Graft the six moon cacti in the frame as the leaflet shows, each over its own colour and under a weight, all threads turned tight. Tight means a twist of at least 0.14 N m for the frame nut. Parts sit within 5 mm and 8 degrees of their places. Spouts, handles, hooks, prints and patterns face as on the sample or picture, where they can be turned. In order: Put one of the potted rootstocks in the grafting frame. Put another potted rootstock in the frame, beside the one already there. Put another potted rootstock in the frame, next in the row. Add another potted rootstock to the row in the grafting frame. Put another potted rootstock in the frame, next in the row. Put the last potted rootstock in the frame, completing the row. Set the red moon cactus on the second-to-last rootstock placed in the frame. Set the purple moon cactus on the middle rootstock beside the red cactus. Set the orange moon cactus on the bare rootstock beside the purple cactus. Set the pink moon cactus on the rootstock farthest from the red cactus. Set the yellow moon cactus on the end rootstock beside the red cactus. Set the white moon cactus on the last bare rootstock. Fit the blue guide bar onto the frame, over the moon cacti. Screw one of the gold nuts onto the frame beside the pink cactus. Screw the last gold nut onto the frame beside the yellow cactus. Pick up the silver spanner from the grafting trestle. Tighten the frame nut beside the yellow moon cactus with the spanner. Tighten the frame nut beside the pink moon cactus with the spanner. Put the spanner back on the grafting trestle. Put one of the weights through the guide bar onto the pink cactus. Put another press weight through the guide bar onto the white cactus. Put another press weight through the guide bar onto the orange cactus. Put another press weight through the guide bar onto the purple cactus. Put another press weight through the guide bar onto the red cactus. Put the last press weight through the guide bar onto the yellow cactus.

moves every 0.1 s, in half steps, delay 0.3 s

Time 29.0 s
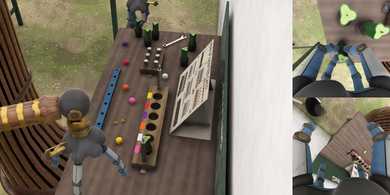C545 R449736411500600500517500598195t500390679i609500679m500609679r391500679e346679407 L482808718500600500552500415028t500523679i524500679m500476679r476500679e382720744

L502418452e520468505
L501412438e530464503
L502416428e538466500
L502426419e544472497
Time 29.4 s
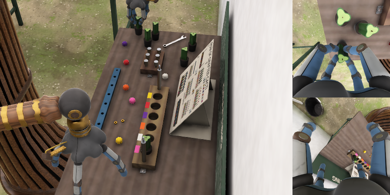C545 R449736411500600500517500598195t500390679i609500679m500609679r391500679e346679407 L482800714501600500552500415028t500523679i524500679m500476679r476500679e383717745

L503440412499498501500e554478493
L503466404e563494486
L506488395e569508480
L506502392
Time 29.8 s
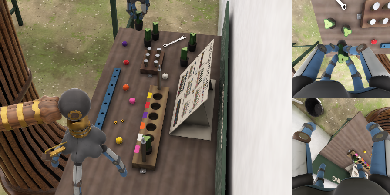C545 R449737411500600500517500598195t500390679i609500679m500609679r391500679e346679407 L483782699501600501552500415028t500523679i524500679m500476679r476500679e389709745

L506508392
L503510392500498500500
L503508392e580520460
L506508392e581526453
